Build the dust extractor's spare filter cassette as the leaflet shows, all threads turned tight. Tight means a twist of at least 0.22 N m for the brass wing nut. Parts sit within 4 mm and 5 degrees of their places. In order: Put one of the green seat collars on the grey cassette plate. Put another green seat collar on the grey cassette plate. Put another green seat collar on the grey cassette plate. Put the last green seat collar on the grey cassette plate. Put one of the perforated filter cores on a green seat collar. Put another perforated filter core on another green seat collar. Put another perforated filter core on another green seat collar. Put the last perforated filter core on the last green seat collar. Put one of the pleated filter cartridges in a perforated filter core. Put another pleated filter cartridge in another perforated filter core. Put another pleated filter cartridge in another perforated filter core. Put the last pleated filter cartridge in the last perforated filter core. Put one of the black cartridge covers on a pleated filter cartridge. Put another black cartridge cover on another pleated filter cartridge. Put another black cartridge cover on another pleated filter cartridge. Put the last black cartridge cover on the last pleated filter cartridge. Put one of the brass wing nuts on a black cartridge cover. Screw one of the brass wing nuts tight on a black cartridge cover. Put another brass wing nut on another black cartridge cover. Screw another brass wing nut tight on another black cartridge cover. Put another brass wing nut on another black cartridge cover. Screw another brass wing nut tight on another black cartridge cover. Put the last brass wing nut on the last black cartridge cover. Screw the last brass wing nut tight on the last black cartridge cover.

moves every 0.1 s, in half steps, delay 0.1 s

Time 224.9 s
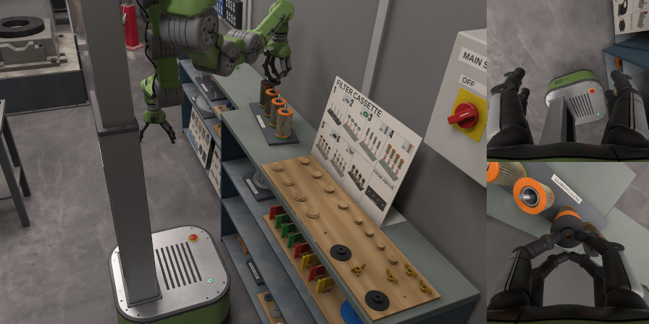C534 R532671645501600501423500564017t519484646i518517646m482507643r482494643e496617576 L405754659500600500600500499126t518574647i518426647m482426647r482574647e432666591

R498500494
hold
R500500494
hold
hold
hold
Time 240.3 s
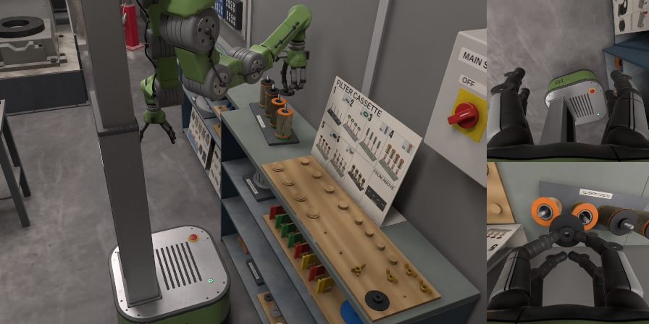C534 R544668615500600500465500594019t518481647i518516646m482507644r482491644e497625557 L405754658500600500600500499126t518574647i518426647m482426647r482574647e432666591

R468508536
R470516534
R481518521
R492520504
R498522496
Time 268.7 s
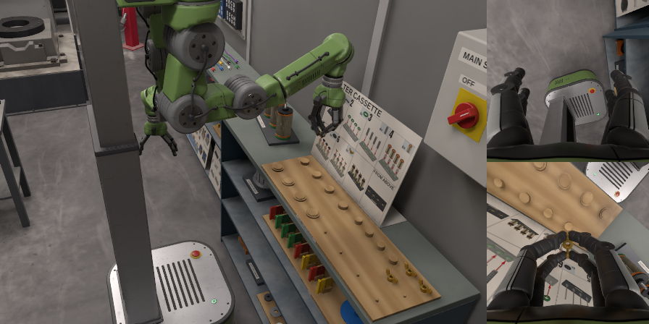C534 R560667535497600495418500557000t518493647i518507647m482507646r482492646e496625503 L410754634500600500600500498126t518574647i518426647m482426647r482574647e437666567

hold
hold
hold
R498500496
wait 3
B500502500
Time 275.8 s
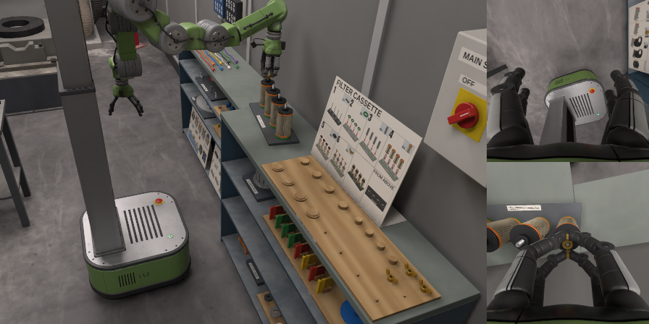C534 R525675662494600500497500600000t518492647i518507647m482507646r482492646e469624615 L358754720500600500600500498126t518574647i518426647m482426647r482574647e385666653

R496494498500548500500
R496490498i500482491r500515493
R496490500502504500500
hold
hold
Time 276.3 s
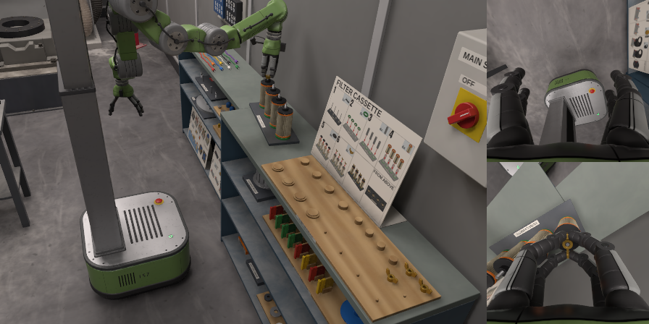C534 R525675662494600502526500597000t518492647i518507647m482507647r482492646e468625614 L358754720500600500600500498126t518574647i518426647m482426647r482574647e385666653

Rt500509496i500486494m500488494r500511495
R496492500t500503498i500495498m500496498r500504498
Rt500499500i500501500m500501500r500499500
R496490500t500499500m500501500r500499500
R498484500500494498500t500499500i500502500m500502500r500498500
R498480498500486498500t500498500i500502500m500502500r500498500
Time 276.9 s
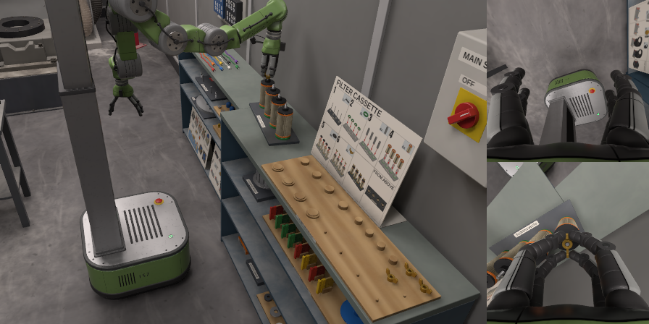C534 R525673662495600502525499597003t518490647i518509647m482509647r482489647e468625615 L357754720500600500600500498126t518574647i518426647m482426647r482574647e385666653

R498480494500478498500t500495500i500506500m500506500r500495500
R493484488498470498500e494486496 Le500498500
R489488481500466496500r500497500
R484492473500464496500
R480498465500464498500
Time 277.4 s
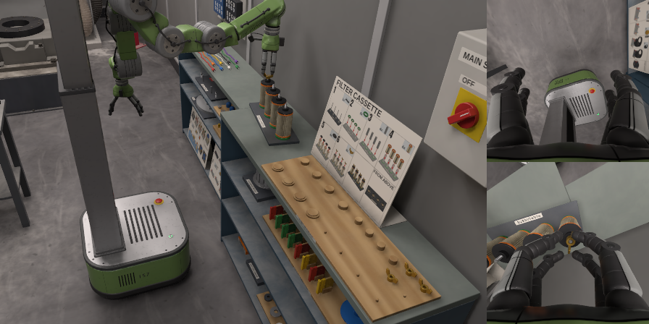C534 R524670660497600501502499600013t518485647i518514647m482514647r482485647e466623614 L358754720500600500600500498126t518574647i518426647m482426647r482574647e385666653

R480502465500464498500
R482512469500464498500
R489516479500466496500
R493518486500474498500
R496514494500482498500
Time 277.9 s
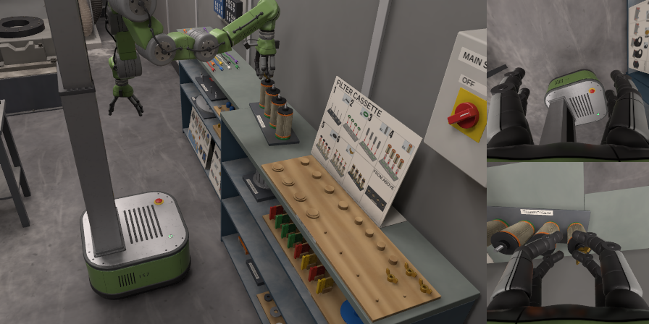C534 R520673653500600501469499595014t518485647i518515647m482515647r482485647e460628607 L357754720500600500600500498126t518574647i518426647m482426647r482574647e385666653

hold
R498502498
R500498498500500500500
hold
R496498502t500504500i500496500m500496500r500503500
R477500523t500506500i500493500m500494500r500505500
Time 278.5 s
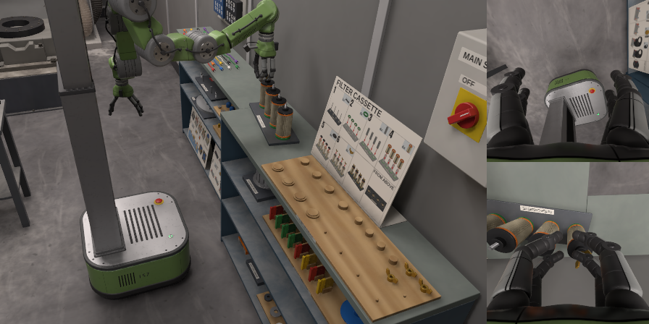C534 R520674653500600500466500594013t518485647i518515647m482515647r482485647e460629607 L358754720500600500600500498126t518574647i518426647m482426647r482574647e385666653

R463500546t500506500r500505500
R476498564t500506499i500493499m500494499r500505499
R504500570t500506500i500494500m500497501r500505500
R542498557t500504500i500496500r500505500
R567500540t500503499i500495498m500498499r500504499
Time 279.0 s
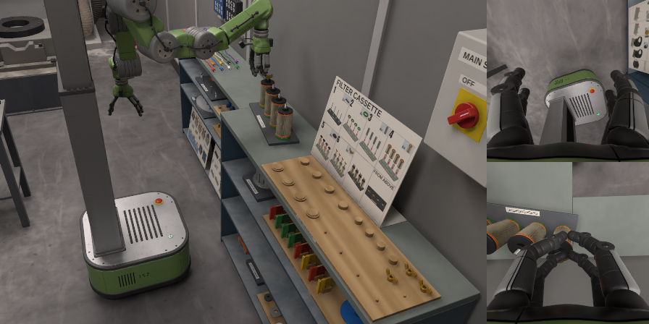C534 R517674666500600500466500594000t518494647i518507648m482506647r482490647e462625617 L357754720500600500600500498126t518574647i518426647m482426647r482574647e385666653

R581498519t500505498i500493497m500495498r500507498
R578500497r500504498
R560496464t500506498i500492497m500493498r500506498
R538498435t500504498i500493497m500495498r500505498
R503500426t500503498i500494497r500504498
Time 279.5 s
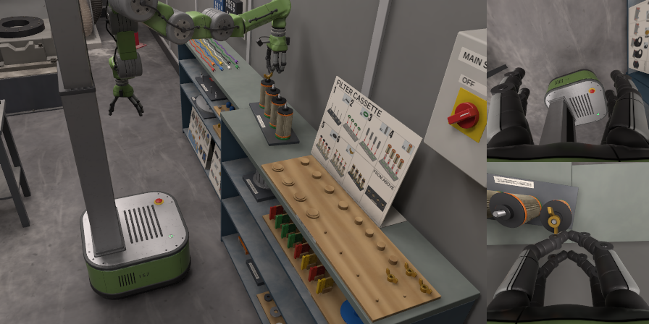C534 R534674667499600500466500594000t518496647i518507648m482505647r482493647e474615618 L358754720500600500600500498126t518574647i518426647m482426647r482574647e385666653

R470500430t500502498m500496498
R439500448t500504498i500493497m500494498r500506498
R423500463t500510495i500483491m500484492r500517492
R419502491t500519489i500473483m500473483r500528483
R427502517t500522487i500468479m500469479r500532480
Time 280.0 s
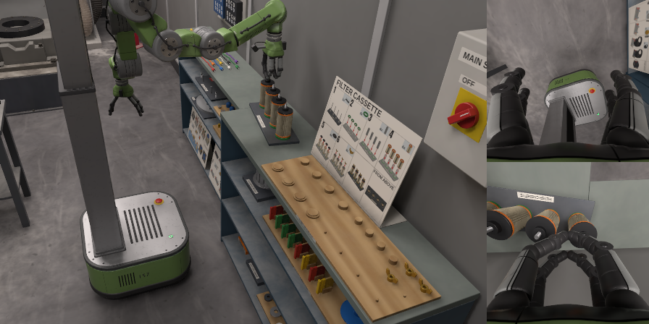C534 R526674654501600501466499594000t518495646i518505647m482505647r482493647e464628609 L358754720500600500600500498126t518574647i518426647m482426647r482574647e385666653

R449500547r500531480e481496521
R472504568t500522487i500467479e501480540
R512502567
R548502555t500516491i500476486m500479487r500523487
R571496540t500508496i500486493m500490495r500512494
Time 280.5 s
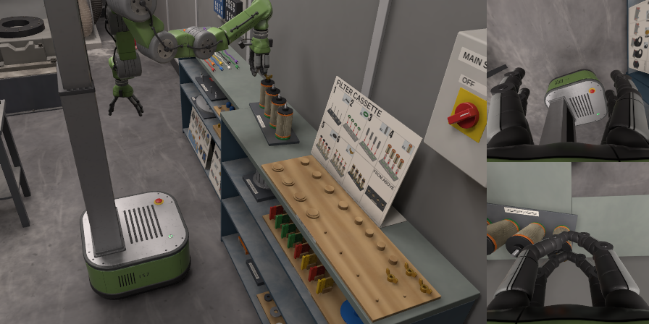C534 R517675666500600500466500594000t518496646i518505647m482501645r482494646e463624617 L357754720500600500600500498126t518574647i518426647m482426647r482574647e385666653

R577498521t500501499i500496498m500500499r500502499
R571498489m500499499r500502499
R559496458m500499499r500502498
R532498434t500505497i500490495m500493496r500508495
R503500424t500501499i500495498m500497499r500503498
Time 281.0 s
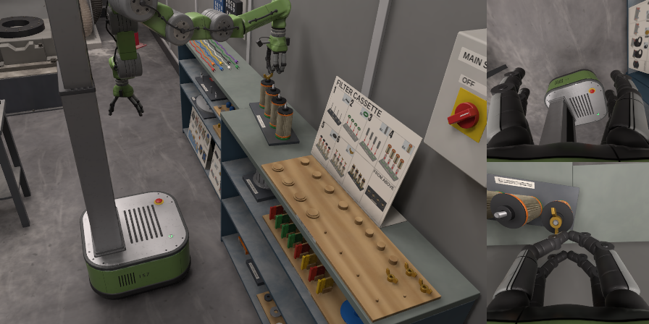C534 R534674668499600500466500594000t518495646i518507647m482505646r482492647e473614620 L358754720500600500600500498126t518574647i518426647m482426647r482574647e385666653

R466502432m500498499
R437500452i500496498
R420500469
R415502487
R429500521
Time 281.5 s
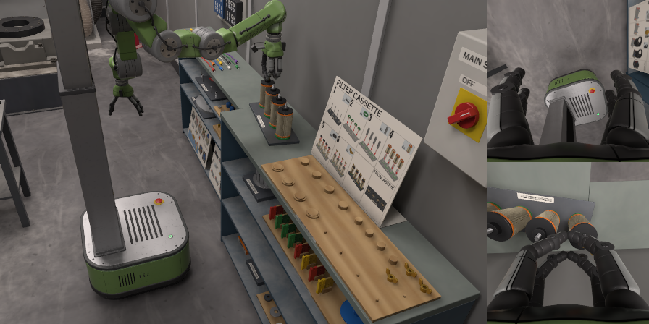C534 R525674654501600501466499594000t518494646i518506647m482505645r482492646e463628609 L358754720500600500600500498126t518574647i518426647m482426647r482574647e385666653

R451500553
R484502569
R518502569
R550500555
R568498536
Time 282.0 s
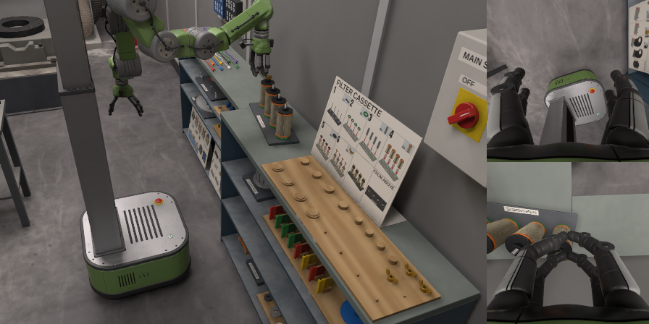C534 R518675667500600500466500594000t518494646i518506646m482505645r482491646e464624618 L357754720500600500600500498126t518574647i518426647m482426647r482574647e385666653

R577498511
R573498487t500502499
R557496456
R534498432i500496498
R493502426
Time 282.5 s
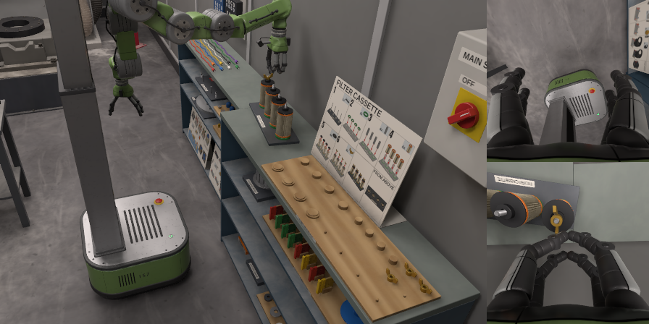C534 R535674666499600500466500594000t518495645i518507647m482505645r482492646e474616617 L358754720500600500600500498126t518574647i518426647m482426647r482574647e385666653

R458502435e457556453 Le500500502
R431500450
R420500467
R420502497
R432500526
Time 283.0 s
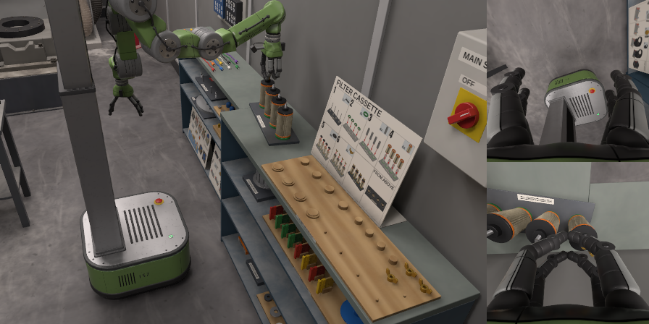C534 R522675653501600501466499594000t518494646i518506646m482505645r482492646e460629608 L357754720500600500600500498126t518574647i518426647m482426647r482574647e385666653

R455502555
R482504571
R520502567r500504498
R553498549
R574496533
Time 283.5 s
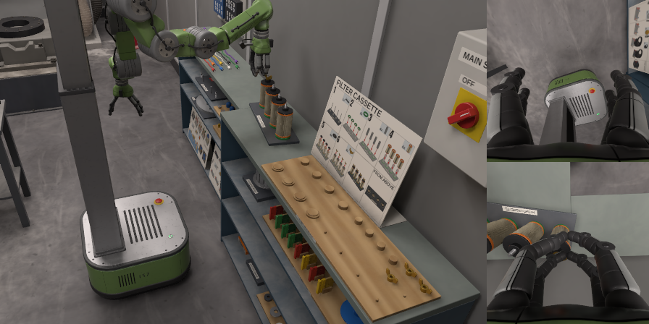C534 R517675666500600500466500594000t518494646i518506646m482504645r482491646e461627615 L357754720500600500600500498126t518574647i518426647m482426647r482574647e385666653

R579498515r500503499
R569500482m500498499
R551498451
R522500428t500500499
R491500424t500501499i500494498m500496498r500505498
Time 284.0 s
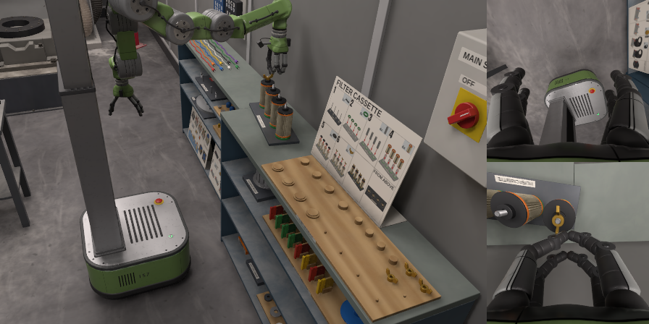C534 R535675665500600500466500594000t518495645i518507646m482505645r482492646e473617617 L358754720500600500600500498126t518574647i518426647m482426647r482574647e385666653

R456500437t500500499i500496499m500498499r500503499
R431500456t500501499
R416502477
R419502491i500498499
R450500499
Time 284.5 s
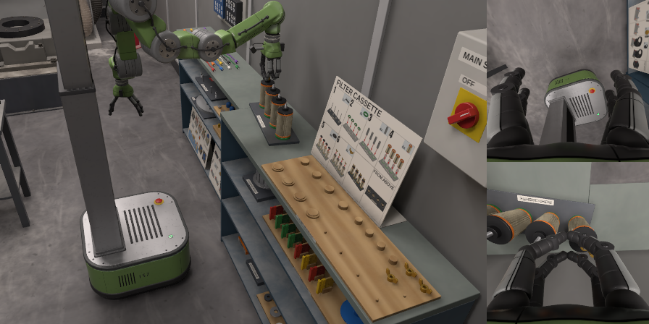C534 R522675653501600501466499594000t518493645i518506646m482505645r482492646e460631608 L357754720500600500600500498126t518574647i518426647m482426647r482574647e385666653

R478502499
hold
hold
R498488502
R502476506500498502500t500497500i500503499m500505501r500499499
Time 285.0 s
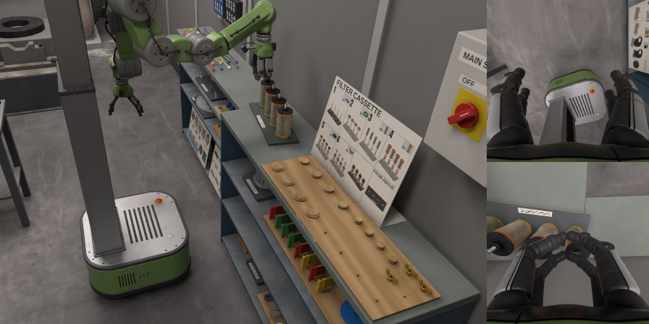C534 R518675653500600501466499594000t518493645i518506646m482504644r482491646e458631607 L358754720500600500600500498126t518574647i518426647m482426647r482574647e385666653

R517470521500490500500t500489501i500512501m500513502r500490501
R530476534500484500500t500483501i500518501m500518502r500485501
R534486538500484500500t500487501
R528494530500488500500i500508500
R515498517t500499500m500503500r500498500
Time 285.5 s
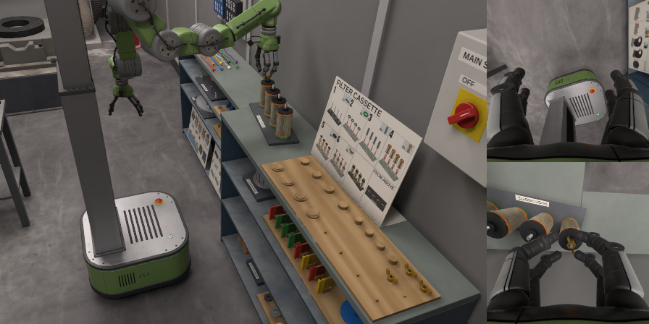C534 R524670660499600500457500590029t518477646i518522647m482522647r482478647e466622614 L358754720500600500600500498126t518574647i518426647m482426647r482574647e385666653

Rt500501500i500499500
Ri500499500m500499500r500501500
hold
Rt500501500
Ri500499500m500499500r500501500
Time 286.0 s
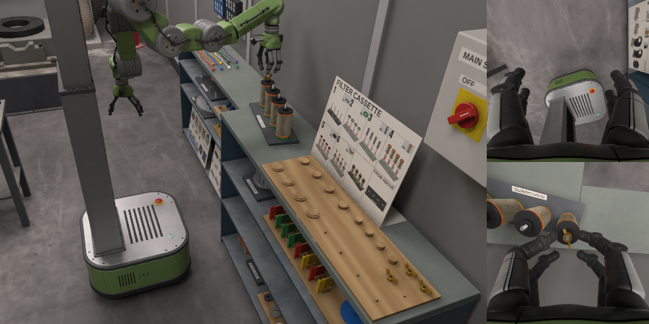C534 R525669662500600500455500589029t518477646i518522647m482522647r482478647e466622615 L357754720500600500600500498126t518574647i518426647m482426647r482574647e385666653

R500500498500498500500i500497500m500497500r500502500
R498502498500492500500t500504501i500495500m500495500r500505500
R498506498500484500500i500495500m500495500r500505500
R498510496500476500500t500504500i500495500m500495500r500505500
R498510496500470500500i500498499m500498499r500502499
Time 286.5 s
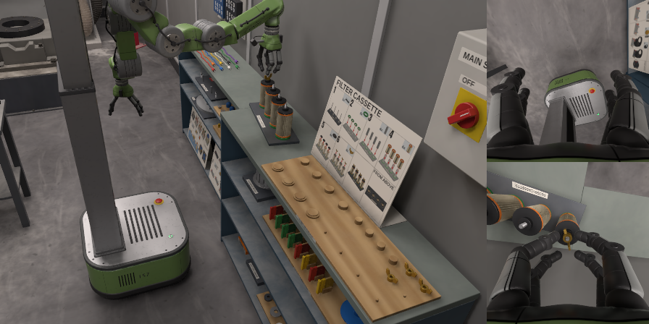C534 R525671662500600500446500584019t518482647i518517647m482517647r482483647e466622615 L357754720500600500600500498126t518574647i518426647m482426647r482574647e385666653

R500510498500472500500t500507497i500490496m500490496r500510496
R500508498500480500500t500502500i500498500m500498500r500502500
R498516498502488500500t500503499i500495499m500495499r500505499
R498524498t500509497i500487495m500487495r500513495
R498518496t501500500i500499500m500499500r500500501
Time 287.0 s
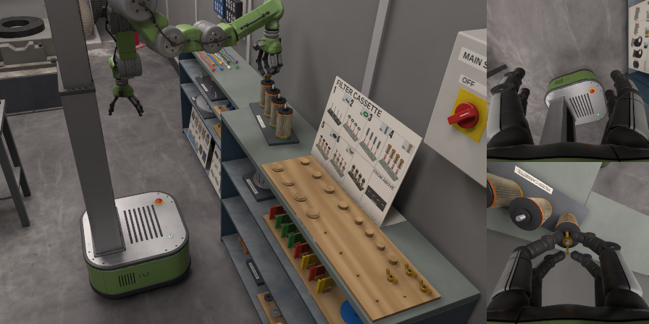C534 R525675662499600500433499574004t518488645i518509644m482508644r482491644e466624614 L358754720500600500600500498126t518574647i518426647m482426647r482574647e385666653

Rt500497502i500506503m500506503r500495503
Ri500509503m500508503r500493503
R500502498i500506502
Ri500502500m500502500r500498500
R498498498t500503500i500497500m500497500r500504500
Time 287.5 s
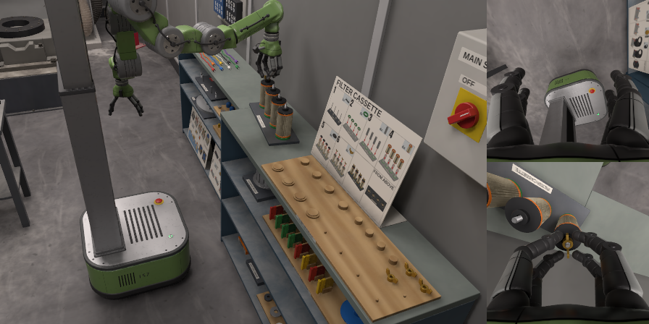C534 R525676662499600500433499575014t518485647i518515647m482515647r482485647e466624614 L358754720500600500600500498126t518574647i518426647m482426647r482574647e385666653

Rt500505500i500495500m500495500r500506500
Rt500505500i500495500m500495500
Rt500505500i500495500m500494500r500506500
Rt500505500i500495500m500494500r500506500
Rt500500499i500495500m500494500r500503500
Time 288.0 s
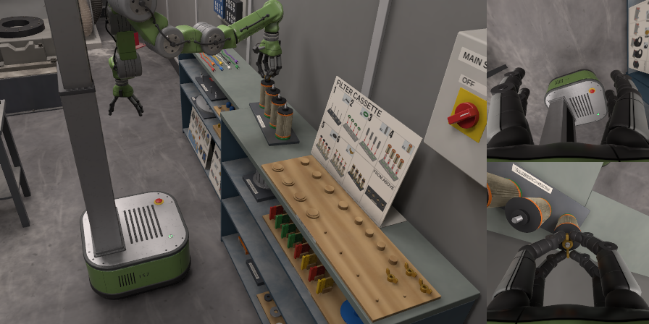C534 R525676662499600501433499575002t518491647i518509647m482509647r482491648e466624614 L358754720500600500600500498126t518574647i518426647m482426647r482574647e385666653

Rt500505498i500494498m500493497r500507497
Rt500513494i500483491m500481490r500519490
Rt500521489i500473483m500472482r500530481
Rt500523487i500471481m500469480r500533479
R498498498500508498500
R498498498500542498500r500531480
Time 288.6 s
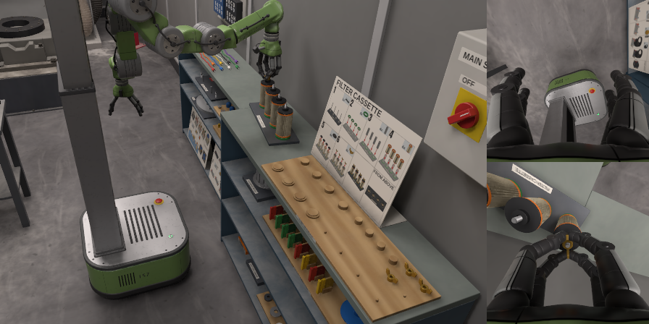C534 R525676662499600500434499575000t518493646i518506646m482507646r482493647e465625614 L358754720500600500600500498126t518574647i518426647m482426647r482574647e385666653

R498498498500580500500t500521488
R498498498500602500500
R498498498500606500500
R498498498500606500500
R498498498500606500500
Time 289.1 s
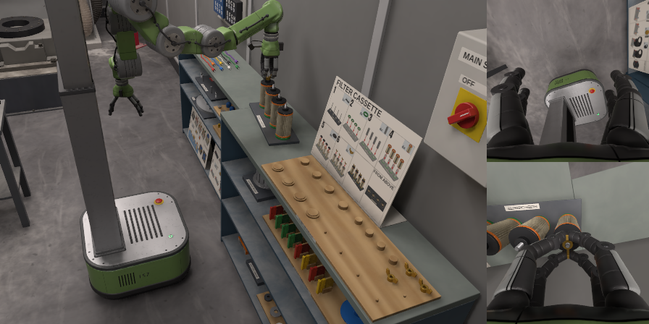C534 R525676662500600500503500600000t518492646i518506646m482507647r482493646e466627614 L358754720500600500600500498126t518574647i518426647m482426647r482574647e385666653

R498498498500606500500
R498498498502604500500
R498498498502596500500i500473484m500468480r500529482
R498498498500584500500
R498498500500568500500t501523487i500475484r500526483
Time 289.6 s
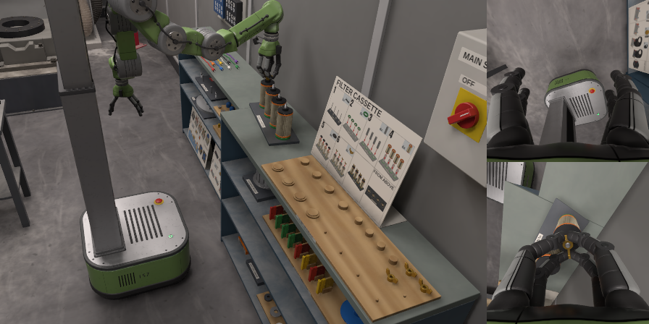C534 R525676662500600500580500561000t518491647i518505645m482509647r482496646e466630615 L358754720500600500600500498126t518574647i518426647m482426647r482574647e385666653

R498498500500552500500
R498498498500534500500i500477486m500465479r500525484
R498498498500520500500
R498498500500512498500
R498498500500512498500t502525486i500479486m500464478r500523485
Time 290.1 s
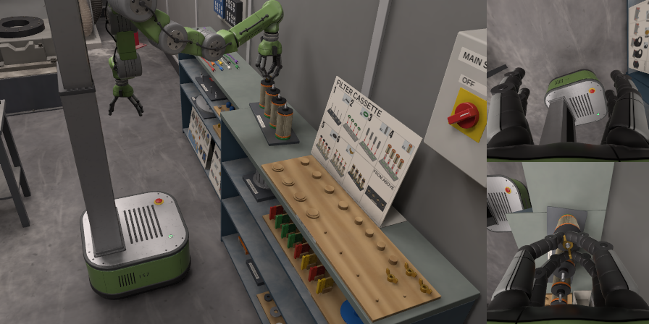C534 R525676662500600500595500533000t517489647i518503645m482511647r482497645e466630615 L358754720500600500600500498126t518574647i518426647m482426647r482574647e385666653

R498498498500500500500
hold
hold
hold
hold
Rt501522489i500481489m500469482r500520488
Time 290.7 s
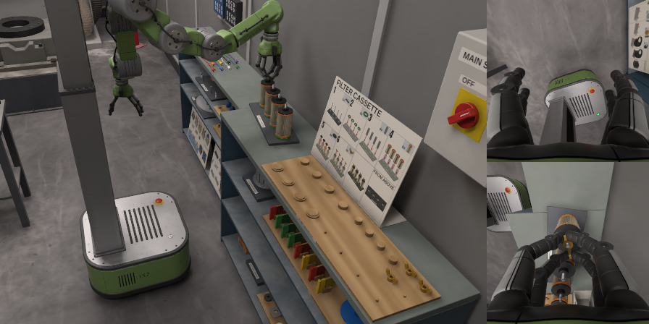C534 R525676662500600500594500534000t518490647i518504645m482511647r482497646e466630615 L358754720500600500600500498126t518574647i518426647m482426647r482574647e385666653

Rt500509496i500492496m500486494r500509496
Rt500499500i500501500m500500501r500499500
Rt500499500m500501500
Rt500499500i500502500m500501500r500499500
Rt500499499m500501499r500498499
Rt501496499i500505499m500503499r500495499
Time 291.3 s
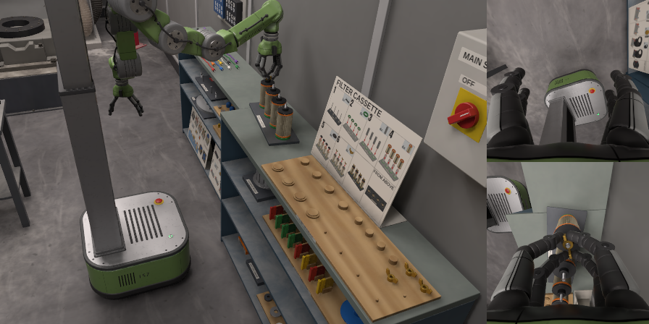C534 R525676662500600500595500532003t517487647i518506646m482514648r482494646e466630615 L357754720500600500600500498126t518574647i518426647m482426647r482574647e385666653

Rt501495499i500508500m500504499r500490500
Rt501496500i500508501m500503499
Rt501500500i500506501m500501499r500494501
hold
Rm500499500
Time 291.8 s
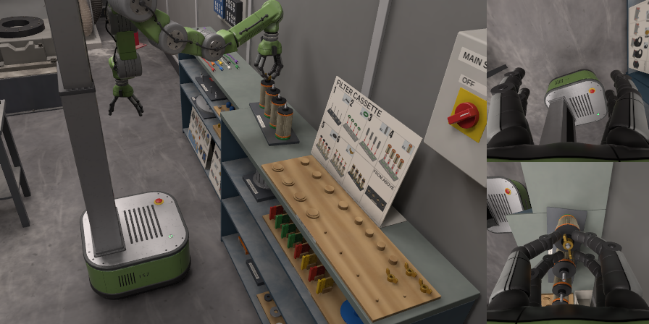C534 R525676662500600500595500532015t519483646i518515646m482517646r482485646e466630615 L357754720500600500600500498126t518574647i518426647m482426647r482574647e385666653

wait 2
R500478498t500495500i500506500m500505500r500494500
R500458494t500493500i500508500m500507500r500492500
R501448482
R504454462
R510468431
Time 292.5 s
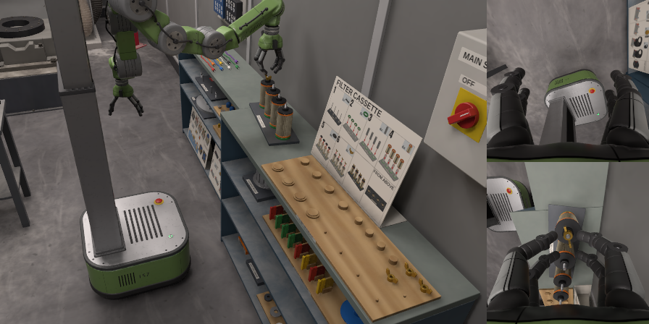C534 R526667659501600500595499532030t519477646i518523646m482522646r482477646e467628613 L357754720500600500600500498126t518574647i518426647m482426647r482574647e385666653

R514484403500498500500e493496446 Le500500500
R515494387e486490435 Le502500500
R515500383500498500500e486492435 Le500500500
R517504383e486498439 Le500500500
R517508383498498500500e488500443
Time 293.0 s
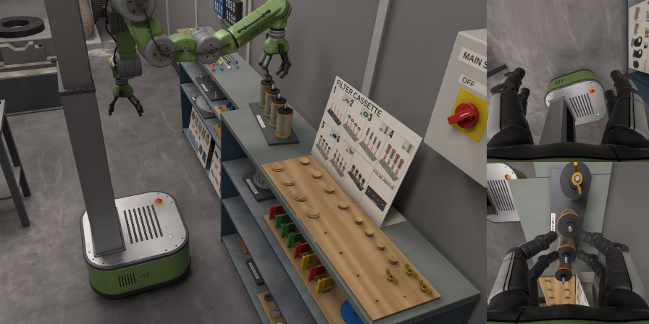C534 R530666632501600501594498533030t519477646i518523646m482523646r482477646e464627598 L357754720500600500600500498126t518574647i518426647m482426647r482574647e385666653

R517510385498498500500e490502444 Le498494502
R517510385500498498500e491506446 Le500498500
R515512385
R515512385
R515512387498498500500
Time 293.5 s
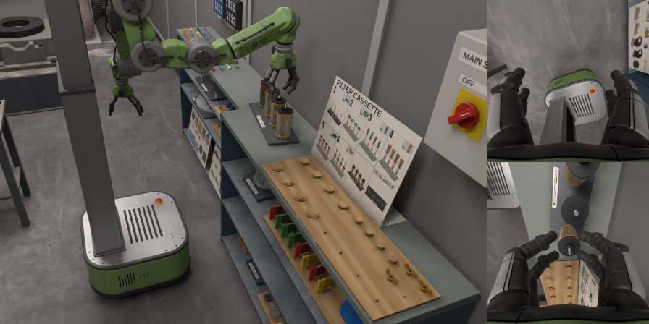C534 R534669602502600502594497535030t519477646i518523646m482523646r482477646e461629584 L357754720500600500600500498126t518574647i518426647m482426647r482574647e385666653

R517512387500498498500
R517512389500498498500
R515514389
R515514387498498498500
R515516387
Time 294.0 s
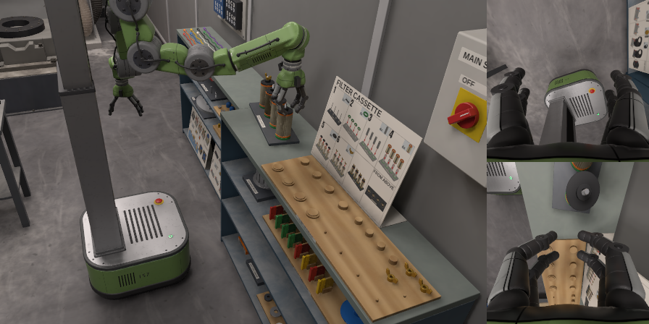C534 R539672573503600502593496536030t519477646i518523646m482523646r482477646e463631572 L358754720500600500600500498126t518574647i518426647m482426647r482574647e385666653

R515520389500498498500
R515522391500498498500e513496455 Le500502500
R515530393500498498500
R513536395500498496500
R512550403
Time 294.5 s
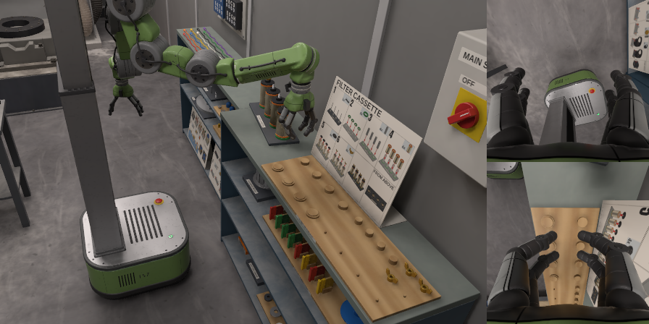C534 R543680544504600503592495538030t519477646i518523646m482523646r482477646e467630560 L358754720500600500600500498126t518574647i518426647m482426647r482574647e385666653

R510562411
R508568433
R505566458
R503552480
R500532494
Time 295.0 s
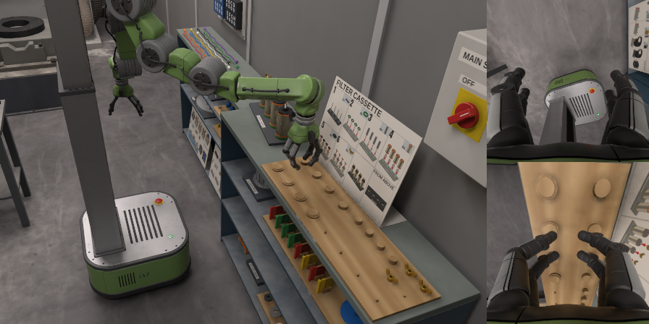C534 R545696529504600503592495538030t519477646i518523646m482523646r482477646e470633553 L358754720500600500600500498126t518574647i518426647m482426647r482574647e385666653

R498514502
hold
hold
hold
hold
hold
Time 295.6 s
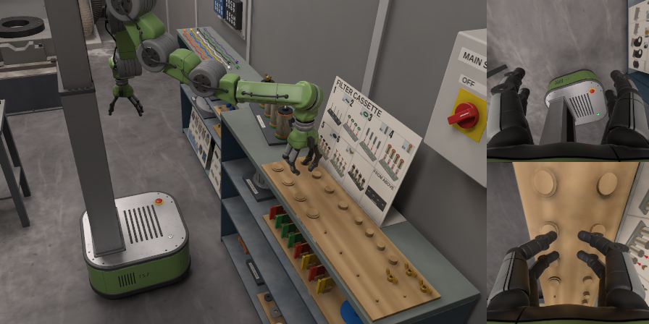C534 R545698529505600503592494538030t519477646i518523646m482523646r482477646e469634553 L358754720500600500600500498126t518574647i518426647m482426647r482574647e385666653

R498498502
R498498504
hold
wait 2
B500498500
B501493500
